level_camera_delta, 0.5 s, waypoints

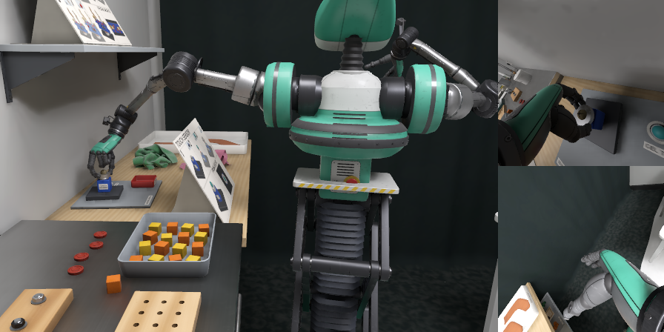R 507 74 1631, -61 48 63, 79 41 46, 96, tips 15 -12 123, 21 106 124, 4 106 125, -13 107 122, -28 104 102. L -508 413 1357, 4 100 -5, 62 2 78, 37, tips 15 -21 124, 24 -72 125, 6 -72 125, -10 -40 61, -21 -39 55. Base. Camera 507, 0 27 96, 100 -1 0

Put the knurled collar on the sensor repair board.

R500500500t500500500 L500471500500500500486t501483496i499508498m500509498r500499497l500499498 B500500500
